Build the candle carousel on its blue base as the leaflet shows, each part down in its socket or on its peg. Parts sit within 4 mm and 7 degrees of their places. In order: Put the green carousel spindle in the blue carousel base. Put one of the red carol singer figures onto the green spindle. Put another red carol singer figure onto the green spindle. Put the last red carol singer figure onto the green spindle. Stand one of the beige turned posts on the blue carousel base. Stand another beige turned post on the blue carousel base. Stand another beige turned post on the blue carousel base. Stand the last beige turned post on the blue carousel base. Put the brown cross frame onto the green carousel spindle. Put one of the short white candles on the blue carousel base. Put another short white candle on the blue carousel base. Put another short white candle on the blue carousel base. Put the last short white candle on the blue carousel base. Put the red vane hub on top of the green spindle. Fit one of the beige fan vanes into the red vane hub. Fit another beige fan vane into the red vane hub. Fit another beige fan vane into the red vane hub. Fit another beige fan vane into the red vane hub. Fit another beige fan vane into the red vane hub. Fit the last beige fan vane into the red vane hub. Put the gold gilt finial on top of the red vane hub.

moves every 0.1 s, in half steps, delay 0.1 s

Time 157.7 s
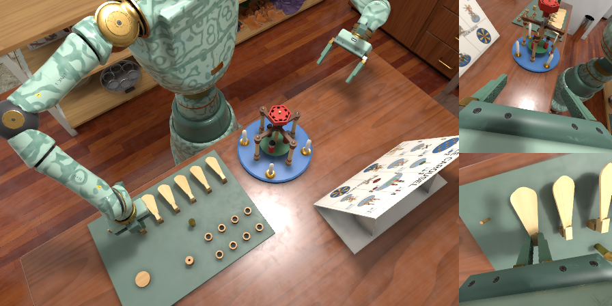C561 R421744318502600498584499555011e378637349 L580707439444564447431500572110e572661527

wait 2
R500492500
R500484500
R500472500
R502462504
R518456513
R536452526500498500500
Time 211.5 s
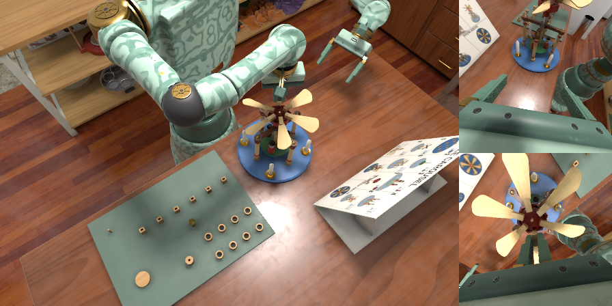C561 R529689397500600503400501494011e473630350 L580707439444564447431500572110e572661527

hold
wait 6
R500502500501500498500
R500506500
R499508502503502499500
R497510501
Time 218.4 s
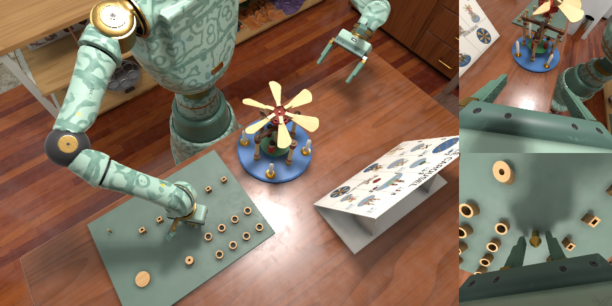C561 R461746322500600501402500520020e404649338 L580707439444564447431500572110e572661527

hold
hold
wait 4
R500488500
R500472500
R501448503
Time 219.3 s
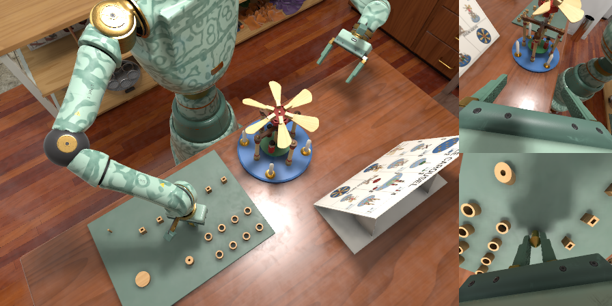C561 R461744322500600501402500520020e404648338 L580707439444564447431500572110e572661527

R503426506500500500500
R512400512
R521384519
R535382535e498462496
R547388546e514466492
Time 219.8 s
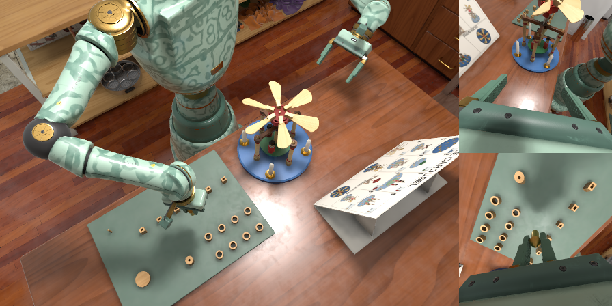C561 R466717326501600500402501520020e398638338 L580707439444564447431500572110e572661527

R560396559503500499500e530474488
R570408570e547476484
R578422576
R584434582503500499500
R588444587
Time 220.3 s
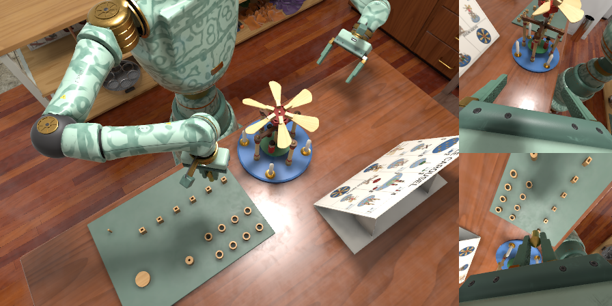C561 R482695343501600501402501520020e408633335 L580707439444564447431500572110e572661527

R589452590
R590458591
R592462592
R590464591504500498500
R588464591
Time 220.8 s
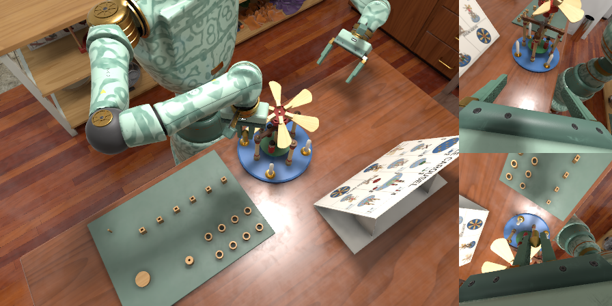C561 R509682369501600502402500520020e443628335 L580707439444564447431500572110e572661527

R589468590
R583480584
R567506568
R549532547
R525542524
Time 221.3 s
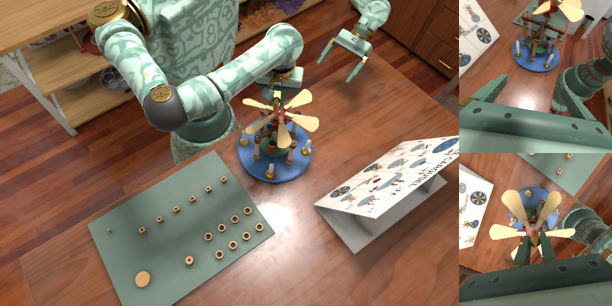C561 R527680388501600502402500520020e465626345 L580707439444564447431500572110e572661527

R509538508
R502524501
hold
hold
hold
hold
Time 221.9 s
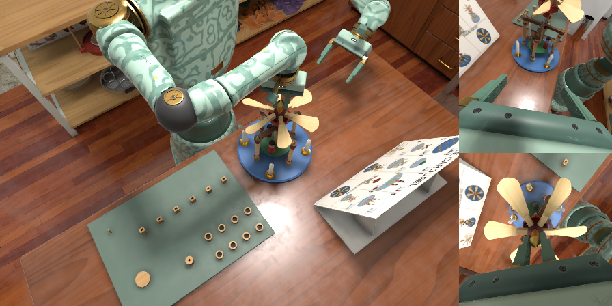C561 R530686390502600503402501520020e469631347 L580707439444564447431500572110e572661527

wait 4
R499500502
R499504502502498501500
R501508503
R501510503
R499508502
R499508502
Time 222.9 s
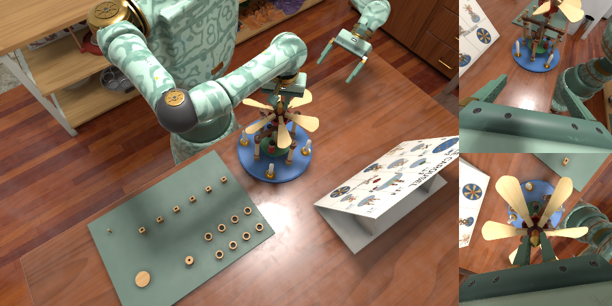C561 R530688390501600503402500519020e470632347 L580707439444564447431500572110e572661527

R500508500499500502500
R502506501495500504500
R504504505491500507500
R503506506491500507500
R501508505492500505500
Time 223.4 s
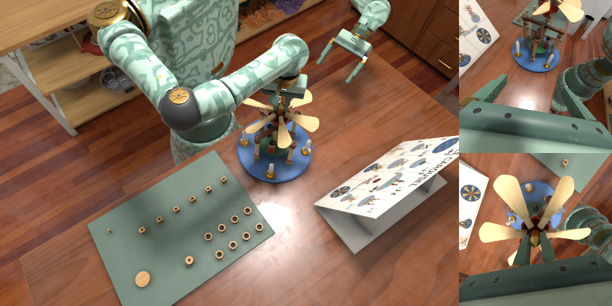C561 R531690391497600499402498519020e473631350 L580707439444564447431500572110e572661527

R501506503495500504500
hold
hold
R498502499500500500512
hold
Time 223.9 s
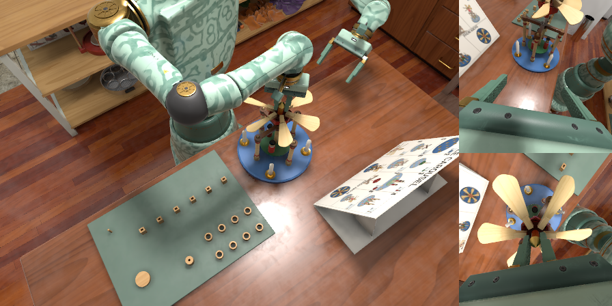C561 R531691391495600496402496519022e475631351 L580707439444564447431500572110e572661527

R499500502
hold
hold
hold
hold
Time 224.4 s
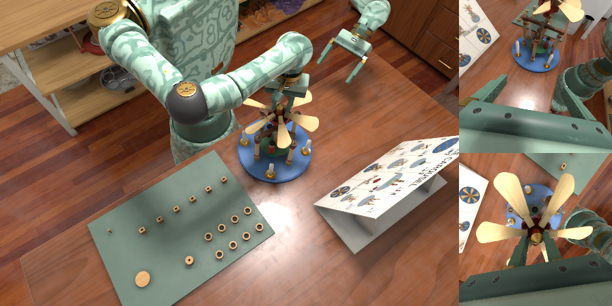C561 R531691391495600496402496519032e475631351 L580707439444564447431500572110e572661527

hold
hold
hold
hold
hold
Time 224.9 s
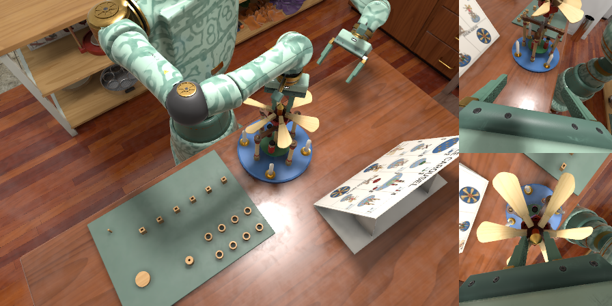C561 R531691391495600497402496519032e475631351 L580707439444564447431500572110e572661527

R500490500
R500478500
R500464500
R496454500
R478444498500496500500
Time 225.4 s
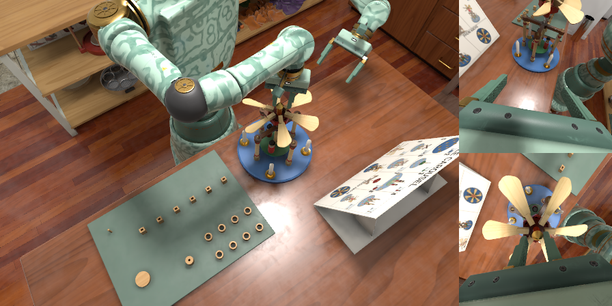C561 R531684391495600496402496519032e474626351 L580707439444564447431500572110e572661527

R454442496501488498500e465468477
R422438491502472497500e439468462
R392438490504458498540e416466453
R379440489504450498540e404468455
R379440489504450498534
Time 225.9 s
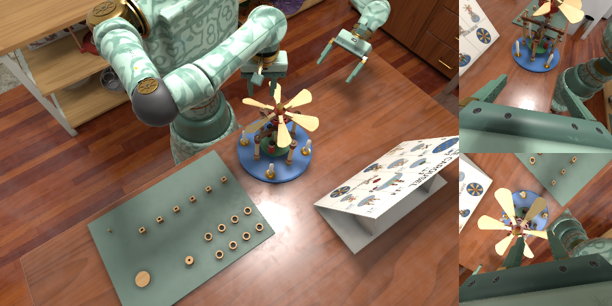C561 R512670389499600497400499495061e462619343 L580707439444564447431500572110e572661527

R387452491504460500500
R399464494503470502500
R424480495502484501500
R449492495
R473498498
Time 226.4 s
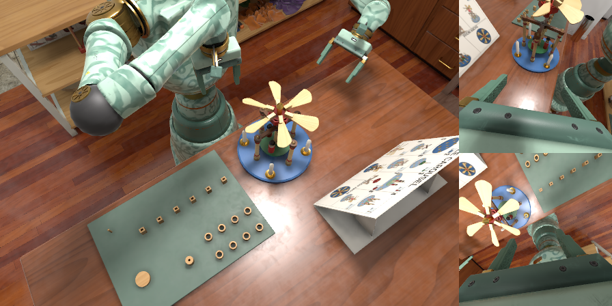C561 R486660387501600500405501468080e435614336 L580707439444564447431500572110e572661527

R491498499501500503500
hold
hold
hold
hold
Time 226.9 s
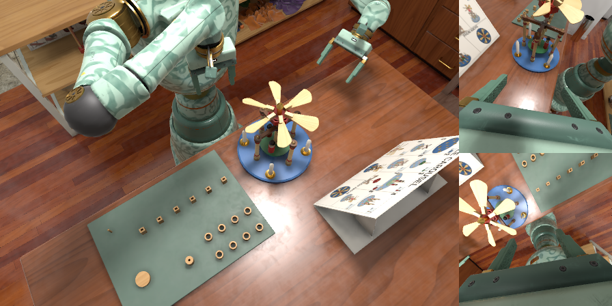C561 R485660387500600500405500468080e434614335 L580707439444564447431500572110e572661527

hold
hold
hold
hold
hold
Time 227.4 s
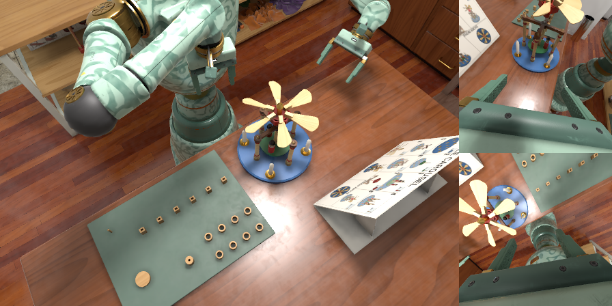C561 R485660387500600500405500468080e434614335 L580707439444564447431500572110e572661527

done
